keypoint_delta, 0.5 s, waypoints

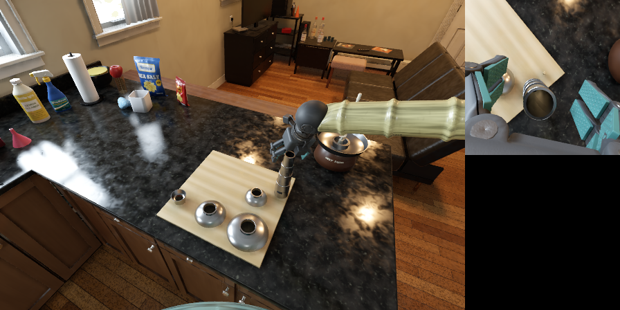R 197 528 589, -5 91 40, 99 0 13, 96. Base. Head 18 42. Camera 741, 0 67 74, 100 0 0

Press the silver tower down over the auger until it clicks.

R499505500540499506460500496
